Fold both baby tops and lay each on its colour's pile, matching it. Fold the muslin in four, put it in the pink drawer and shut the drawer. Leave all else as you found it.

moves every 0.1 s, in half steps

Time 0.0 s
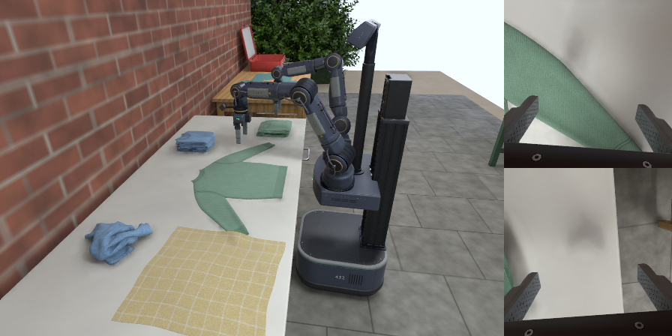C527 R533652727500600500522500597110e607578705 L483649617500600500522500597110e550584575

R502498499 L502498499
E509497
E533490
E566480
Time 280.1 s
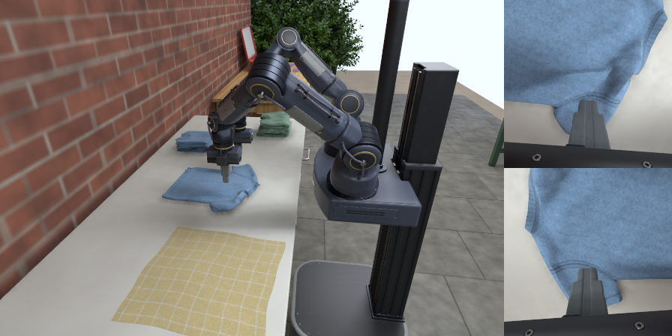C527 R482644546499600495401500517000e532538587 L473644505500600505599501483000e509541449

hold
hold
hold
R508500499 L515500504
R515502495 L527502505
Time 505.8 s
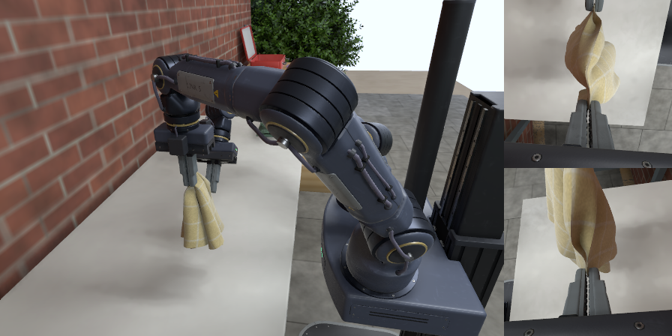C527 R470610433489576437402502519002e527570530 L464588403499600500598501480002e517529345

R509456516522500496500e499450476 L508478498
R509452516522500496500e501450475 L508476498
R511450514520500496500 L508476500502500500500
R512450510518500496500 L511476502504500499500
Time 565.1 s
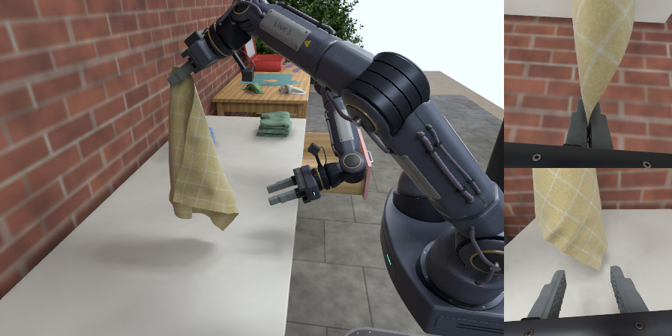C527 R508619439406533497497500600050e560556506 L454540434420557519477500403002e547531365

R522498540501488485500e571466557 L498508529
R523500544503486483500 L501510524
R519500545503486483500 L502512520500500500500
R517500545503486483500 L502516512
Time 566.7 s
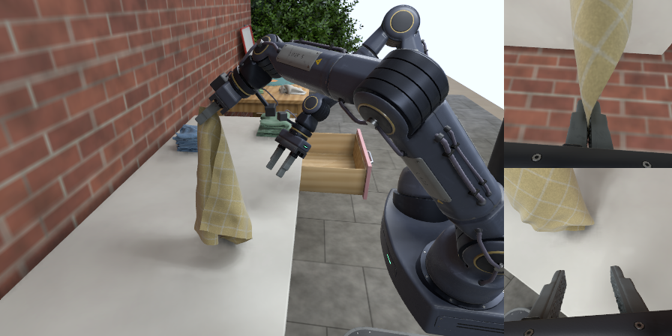C527 R513619474443577471454500589050e602519497 L466564437425563518477500403002e549529358

R498504521508492488500 L534538485497500495500
R496504521508492490500 L534538485497500495500
R495504517508492490500 L536538485499500494500
R495504517506490489500 L535538483499500494500
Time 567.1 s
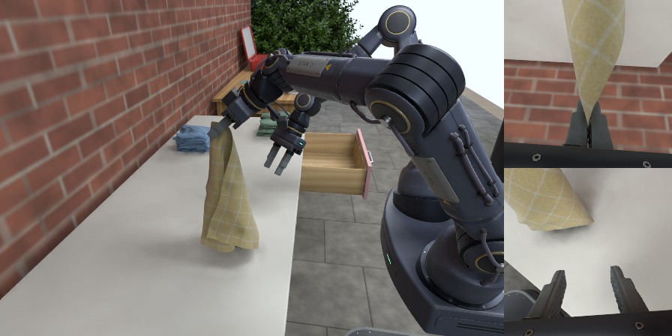C527 R512620478452583472448499585050e599519494 L473572434427566517477500403002e552528355

R495502515506490489500 L535536481499500494500
R493502514508492490500 L535536483499500494500
R494502509508492490500 L537536482499500494500e505498483
R493504507506490489500 L537536482499500494500
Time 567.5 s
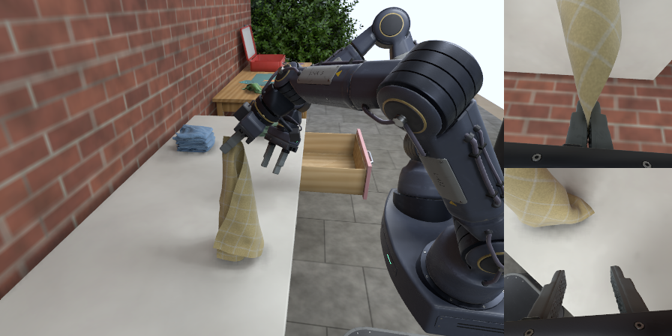C527 R510621481462588473441499581050e594520493 L481582430430570516477500403002e554526351

R491504508506492489500 L537534482499500494500
R491502506506492491500 L538534484498500492500
R491500504509492492500 L539534482498500492500
R491502504507494493500 L537534482496500493500
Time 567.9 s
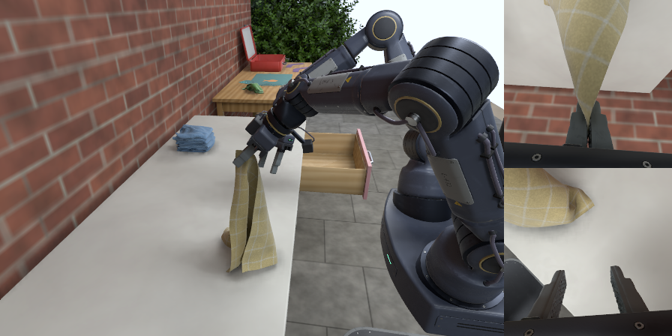C527 R508622483469592475437500578050e589521491 L488588427433573516477500403002e557525348

R488502502507494493500 L537534482496500493500
R488502502507494494500 L540534484498500492500
R488502500505494495500 L539532482498500492500
R488502500505494495500 L541532482499500494500
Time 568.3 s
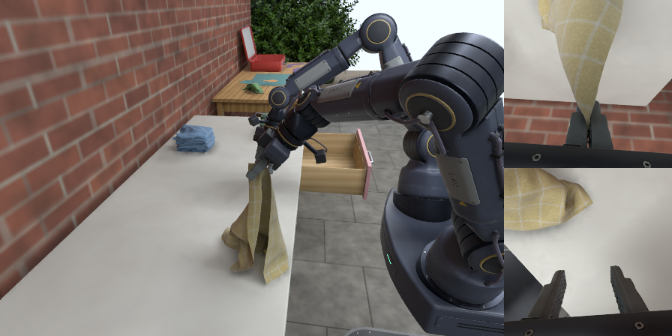C527 R505623483475594478433500575050e585523489 L497596423438577514477500403002e559524346

R486502501507494493500 L541532482499502494500
R486502503507494493500 L541532482498502492500
R486502503507496494500 L539532480498500492500
R488504500505496495500 L541530482498500492500
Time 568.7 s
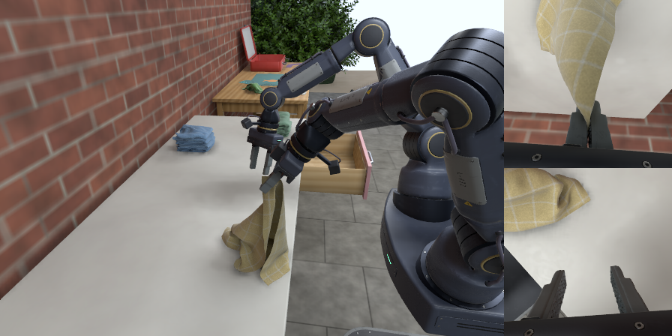C527 R502624484480596482431499572050e580525487 L504603420441580514477500403002e562523344

R488502500505494495500 L543530481496500493500
R486502501507494493500 L541528480496500493500
R486502501507494493500 L541528480498500492500
R487504498505494495500 L541528480498500490500
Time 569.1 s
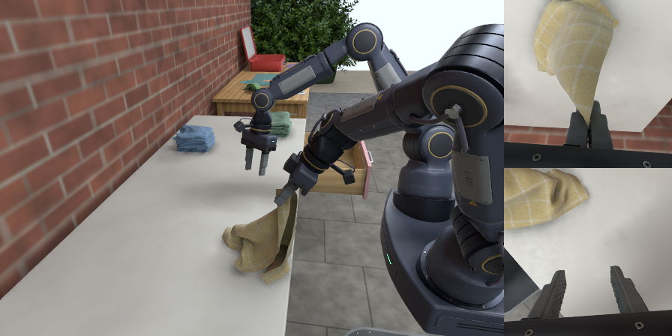C527 R498625484486598485427500569050e575528485 L513610415447584513477500403002e564522343

R487504498505496497500 L543528479498500490500
R485504497505496495500 L542526477498500490500
R484502493505496495500 L544526475498500490500
R486504491507496494500 L542524477496500491500e506502489
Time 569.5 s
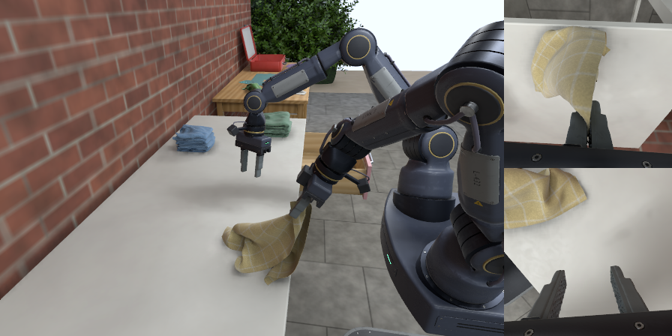C527 R495626483490599488425500567050e570530483 L521615411452587512477500403002e567521341

R486504491507496496500 L542524477496500491500
R484504491505496497500 L540522476498500492500
R486502491504496497500 L537518480498500492500
R490502492504498497500 L531514483
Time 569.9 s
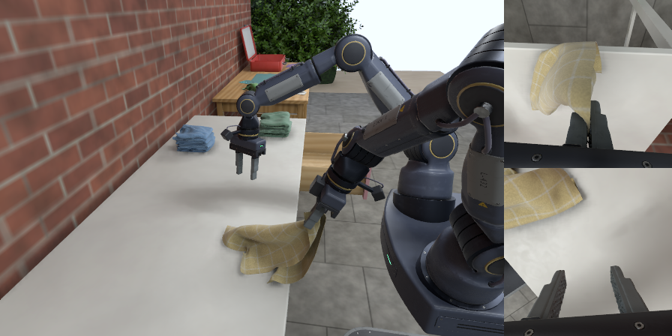C527 R491627481493599492423500564050e566533480 L530620406458590510477500403002e569521339

R493502493504498497500 L522510487499500496500
L513506493499500496500
R500498498
L504500499
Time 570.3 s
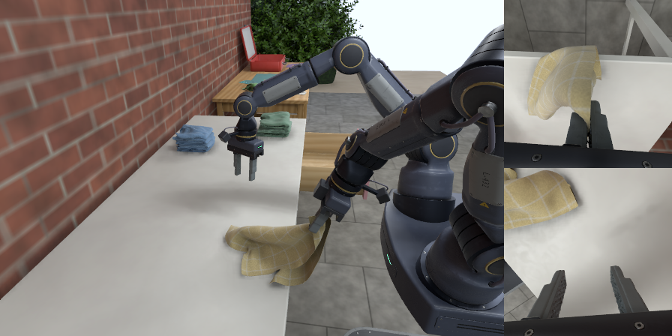C527 R490627480494600494423500564050e564535479 L532622405460591510477500403002e570520339

hold
hold
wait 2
L500498502
hold
